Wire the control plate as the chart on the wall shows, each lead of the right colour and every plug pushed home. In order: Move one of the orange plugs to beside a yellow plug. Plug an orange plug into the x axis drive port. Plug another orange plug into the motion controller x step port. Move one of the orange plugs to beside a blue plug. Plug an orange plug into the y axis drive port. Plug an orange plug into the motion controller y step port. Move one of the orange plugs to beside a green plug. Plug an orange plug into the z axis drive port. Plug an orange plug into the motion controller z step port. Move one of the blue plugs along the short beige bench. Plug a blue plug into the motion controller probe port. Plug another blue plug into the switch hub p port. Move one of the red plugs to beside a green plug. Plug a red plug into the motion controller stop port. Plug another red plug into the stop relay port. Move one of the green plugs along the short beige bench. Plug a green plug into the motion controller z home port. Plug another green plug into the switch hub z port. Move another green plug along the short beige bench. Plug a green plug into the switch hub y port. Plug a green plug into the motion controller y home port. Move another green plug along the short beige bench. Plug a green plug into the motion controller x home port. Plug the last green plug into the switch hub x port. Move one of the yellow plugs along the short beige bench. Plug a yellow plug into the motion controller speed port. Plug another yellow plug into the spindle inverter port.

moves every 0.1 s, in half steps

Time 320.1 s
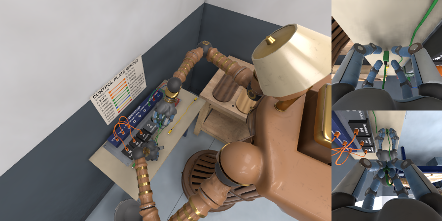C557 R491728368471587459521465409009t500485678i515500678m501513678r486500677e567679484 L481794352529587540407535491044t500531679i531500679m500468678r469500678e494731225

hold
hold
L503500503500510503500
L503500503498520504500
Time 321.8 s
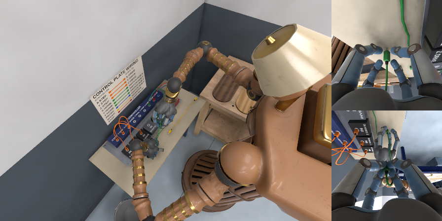C557 R491728368471587459521465409009t500485678i515500678m501513678r486500677e567678484 L481795353536590526408528529040t500529679i529500679m500470679r470500679e483725234

Lt500495500i494500500m500506500r506500500
Lt500495500i494500500m500506500r506500500
Lt500495500i494500500m500505500r506500500
Lt500495500i494500499m500506499r506500499
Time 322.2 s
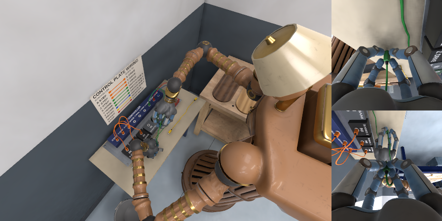C557 R491728368471587459521465409009t500485678i515500678m501513678r486500677e567679484 L481795353536590526408528529027t500522679i522500679m500476679r477500679e483725234

Lt500495500i494500499m500506499r506500499
Lt500495500i494500500m500505500r506500500
Lt500495500m500505500r505500500
Lt500499500i500500499m500505500r501500500
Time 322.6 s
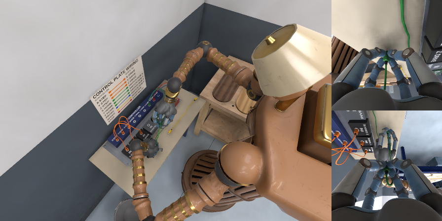C557 R491728368471587459521465409009t500485678i515500678m501513678r486500677e567679484 L481795353536590526408528528017t500517679i517500680m500481679r482500680e483725234

Lt500494497i491500495m500508496r509500495
Lt500483489i474501483m500524484r526500483
Lt500472480i461500471m500538470r539499470
Lt500471478i458501466m500540467r542499466
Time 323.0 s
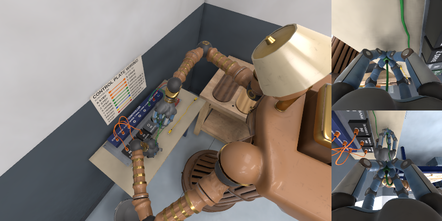C557 R491728368471587459521465409009t500485678i515500678m501513678r486500677e567679484 L481795353536590526408528528005t500511676i512499676m499488676r488501676e483725234

Lt500474480i461501468m501536470r538499468
Lt500475482m501536471r537498470
R504500502 L503496500
R507504510500502500500 L501482499r538498469
